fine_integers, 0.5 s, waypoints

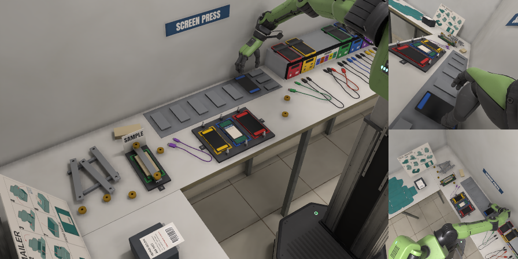R 63 -665 101, 1 7 -100, 100 -1 1, 73, tips 15 3 125, 24 90 126, 6 91 125, -10 40 66. Base. Camera 1011 445 1128, -36 -61 -70, -86 52 -1
6272,-66492,10112,-22083,-21767,-895,7293,1493,260,12480,2390,9024,12587,607,9081,12524,-981,4025,6598,0,0,0

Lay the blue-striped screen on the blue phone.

6322,-66563,3450,-22099,-21764,-857,7291,1501,270,12483,2387,9044,12585,603,9100,12526,-982,4026,6588,-11,0,-3
